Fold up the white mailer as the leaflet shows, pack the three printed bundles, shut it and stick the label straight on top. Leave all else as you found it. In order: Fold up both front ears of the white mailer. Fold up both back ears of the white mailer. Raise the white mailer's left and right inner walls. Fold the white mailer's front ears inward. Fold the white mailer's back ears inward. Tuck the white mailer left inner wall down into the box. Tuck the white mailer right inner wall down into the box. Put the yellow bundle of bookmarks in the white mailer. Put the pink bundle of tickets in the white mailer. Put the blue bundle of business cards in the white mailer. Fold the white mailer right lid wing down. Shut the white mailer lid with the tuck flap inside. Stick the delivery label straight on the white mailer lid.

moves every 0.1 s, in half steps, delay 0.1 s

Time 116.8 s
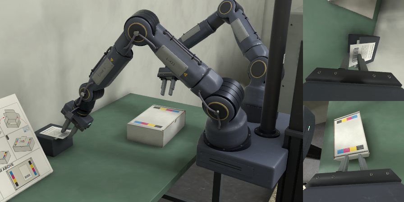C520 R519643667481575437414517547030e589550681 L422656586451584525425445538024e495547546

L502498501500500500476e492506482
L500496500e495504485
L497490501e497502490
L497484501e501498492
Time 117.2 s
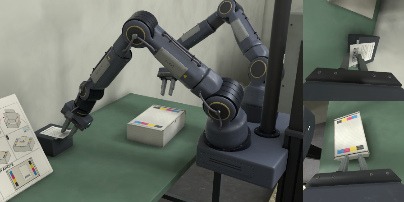C520 R519643667481575437414517547030e589550681 L421655586452584525425446538013e494547543

L496480500e501496492
L503492499e499500491
L508490497e501498487
L505480498
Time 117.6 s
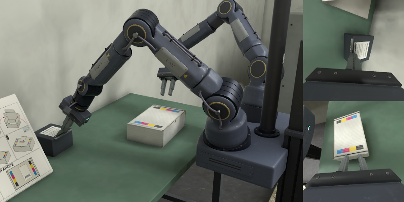C520 R519643667481575437414517547030e589550681 L420651587451583525426445538000e495546541

L499472502
L492468503
L486460507
L478448511
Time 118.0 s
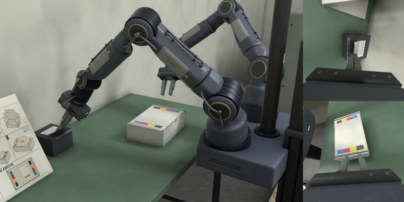C520 R519643667481575437414517547030e589550681 L418644587451584525425445538000e496544538

L473438515
L473430513
L484430513
L533452526501500503500
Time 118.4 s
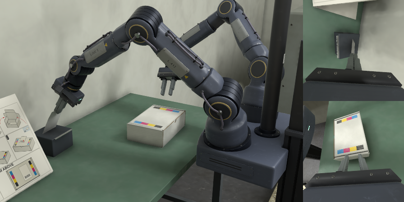C520 R519643667481575437414517547030e589550681 L413630590451584525425446538000e498543536

L585480545502500505500
L615496552503500508500
L621498553503498508500
L619500552502498505500
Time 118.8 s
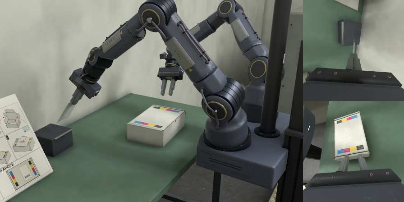C520 R519643667481575437414517547030e589550681 L434628601447581526428441537000e511532544

L621500553502500505500
L619498552504500506500
L618498554504498506500e603478576
L620498555504498506500e615486578
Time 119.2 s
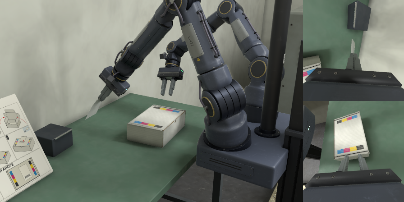C520 R519643667481575437414517547030e589550681 L459628612444578528430437535000e531524559

L620498555504498506500e625496576
L619498552504498506500e627504564
L619498552502498505500e616510544
L617498551502500505500e604510526
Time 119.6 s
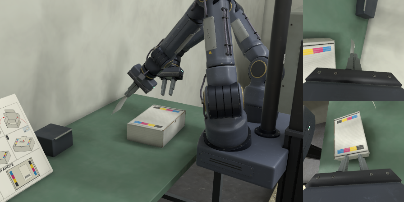C520 R520643667481575437414517547030e589550681 L484627624440575529433433533000e558524573

L619500552504500506500e590512512
L617500551504500506500e576512504
L614498550504500506500
L572498529
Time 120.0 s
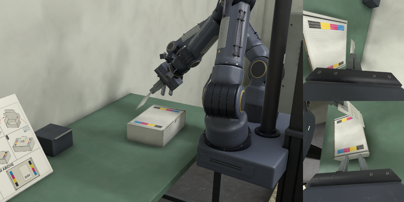C520 R520643667481575437414517547030e589550681 L509627635436571530436429531000e576527574

L529500509
hold
L499500497
hold
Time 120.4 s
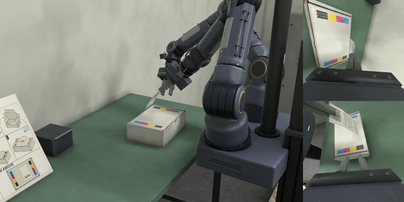C520 R519643667481575437414517547030e589550681 L512627637436571531436429531000e578527574

hold
hold
L499496497
hold
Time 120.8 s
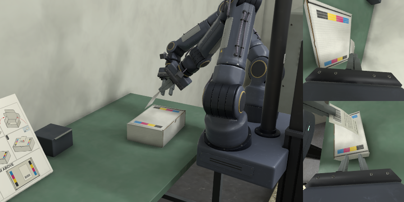C520 R520643667481575437414517547030e589550681 L512627637436571531436429531000e578527574

L500498496
hold
hold
Le489498500
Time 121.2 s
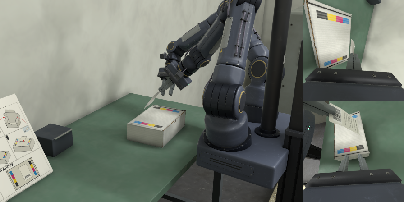C520 R520643667481575437414517547030e589550681 L512627637436571531436429531000e578527574

Le473494498
Le459490494
Le455490495
R501498498500500500470 L501502498e460494499
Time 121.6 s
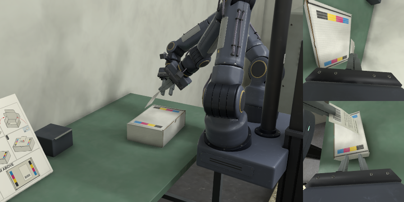C520 R519643667481575437414517547030e589550681 L512627637436571531436429531000e571525573

L501516498e483504515
L498528499e508516529
L499530497e516518530
R494500489 L503524497
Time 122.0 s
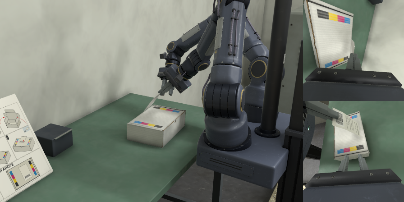C520 R520643667481575437414517547019e589550681 L512632637436571531436429531000e570527577

R474502462500498500500 L509522493
R457506435500496500500 L515522489
R450508426 L520526487
R449506428502496501500 L525532486
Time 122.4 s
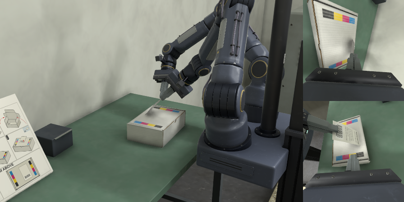C520 R512644656482575437413518546000e582551679 L515637635436571531436429531000e575530581

R450506431500496500500 L525536486
R452512431500496500500 L523540486
R465530441 L518538488
R478540457500498500500 L514534491e521528523
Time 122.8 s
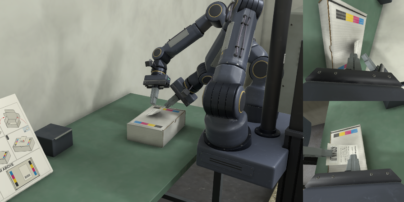C520 R502648642484575436412518543000e573554675 L519646633436571531436429531000e585537586

R490534477 L509528495
R497520492 L503522497
R501514498 L501510498
R503512499
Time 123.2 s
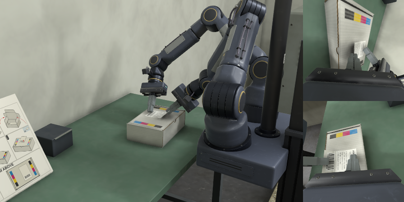C520 R501653640484575436411518543000e569558675 L520650633436571531436429531000e587541589

hold
hold
L501498498500500500520
hold
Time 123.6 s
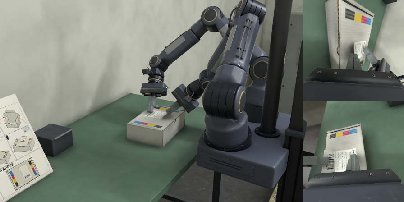C520 R501653640484575436411518542000e569558675 L520650633436571531436429531000e586541589

hold
R501508498
hold
hold
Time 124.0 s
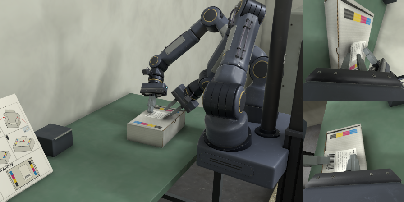C520 R501654640484575435411518542000e569558675 L521650633436571531436429531020e586541589

hold
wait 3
L504498495
L509496493
L508488480
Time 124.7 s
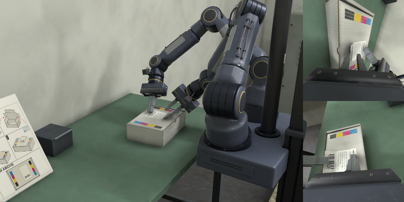C520 R501654640484575435411518542000e569558675 L521650632436571531436429531020e587540588

L489466442498500495500
R503504499 L469454410494500487500
R503496497 L457462403489500478500
R506488496 L454478411487500473500
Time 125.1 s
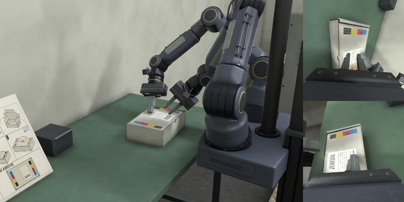C520 R501653640484575436411518543000e569558675 L516643617443577528430436534020e578529576

R519486490 L454484417485500473500e356442414
R535490482 L455486419487500473500e332454392
R546494475 L453486419487500473500
R539498479 L452484416485502473500
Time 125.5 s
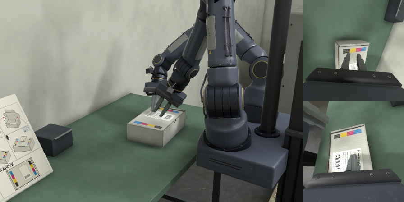C520 R508652637484575436411518543000e574553675 L506640600460590520419456538020e546519553

R522506489 L453482419485502473500
R510510496 L458482423486500475500
R506512496500500500500 L475488454491500484500
R503510497 L494496483
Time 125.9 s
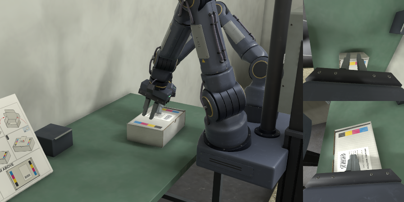C520 R510654635484575436411518543000e575553675 L498636586477596512413474541020e534520533

R507496499
R515484495
R535484484
R546492475
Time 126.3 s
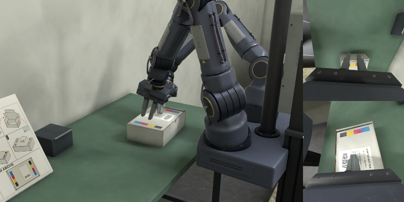C520 R514652633484575436411517543000e577551675 L498636585477597511413474542020e534520533

R538502481
R521510491
R508516497
R503516499
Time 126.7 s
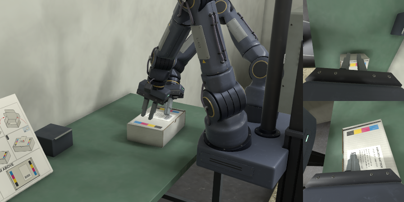C520 R519654631484575436411518543000e579550676 L498637585477597511413474542020e534520533

hold
hold
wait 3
L502500501
hold
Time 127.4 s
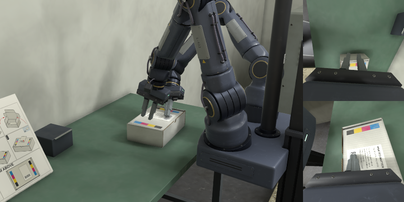C520 R519654631484575436411518543000e579550676 L498637585477597511413474542020e534520533

hold
R500502500502500501540 L500498500500500500540
R500486500502500501540
R500466500500500500540
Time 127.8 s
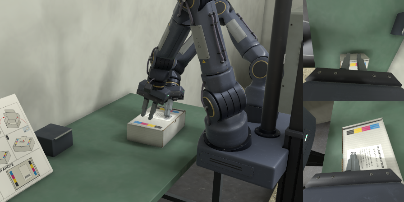C520 R519653631484575436411517543006e579550676 L498637586477597511413474542020e534520534

R503448499500500500540
R505442504502500501540
R515450538507500505500
R526462575512500509500
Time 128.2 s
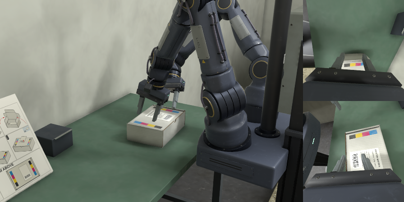C520 R520643634483576438411515543060e586542672 L498637586477597511413474542060e534520533

R534470593513498510500e560480507
R534470598513498510500
R532470597513500510500
R531470590513500510500
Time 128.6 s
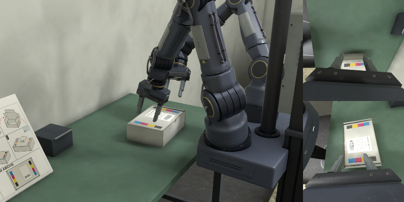C520 R527636655477581445410504544060e598538673 L498637586477597511413474542060e534520533

R520482553
R508492518504500501500
R501500498
hold
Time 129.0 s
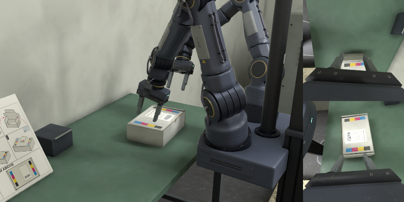C520 R529634662475582448410500544060e602537672 L498637586477597511413474542060e534520533

hold
hold
hold
hold
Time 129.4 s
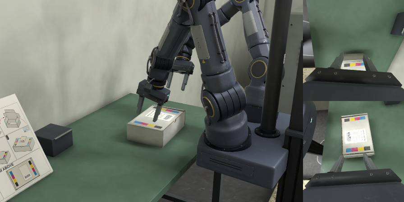C520 R529634662475582448410500544060e602537672 L498637586477597511413474542060e534520533

hold
hold
hold
hold
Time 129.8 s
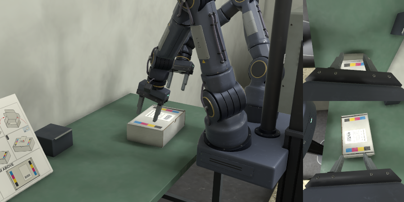C520 R529634662475582448410500544060e601537672 L498637586477597511413474542060e534520533

done
